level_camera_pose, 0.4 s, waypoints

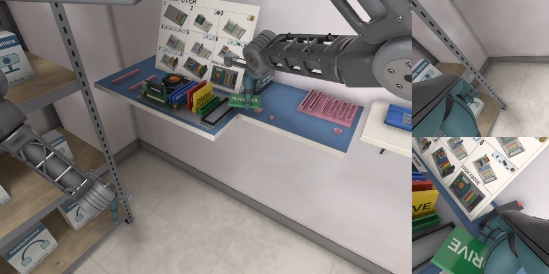R 138 424 705, -1 100 -1, 17 1 98, 65, tips 16 6 125, 23 86 126, 6 86 125, -10 44 55. L -307 732 498, 0 100 -1, 34 -1 -94, 96, tips 15 12 123, 21 -106 124, 4 -106 125, -13 -107 122. Camera 1364, 0 64 77, 100 0 0
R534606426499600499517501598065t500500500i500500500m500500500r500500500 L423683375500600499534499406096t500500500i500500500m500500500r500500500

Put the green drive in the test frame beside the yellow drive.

R524606425498600497460502592050t501518499i499490500m501491499r500499501 L423683374
